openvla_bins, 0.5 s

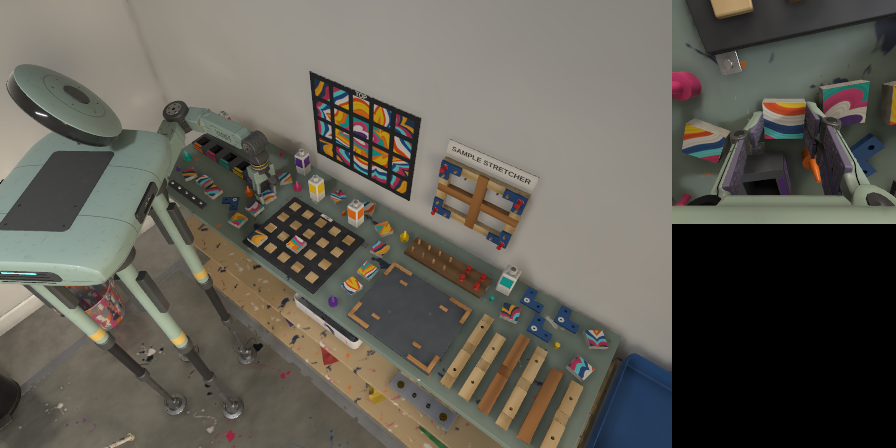R -265 -115 1589, 4 64 77, -77 51 -39, 49. Base. Camera 1162, -4 -64 -77

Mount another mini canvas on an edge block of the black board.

128 115 109 128 122 122 88 128 128 128
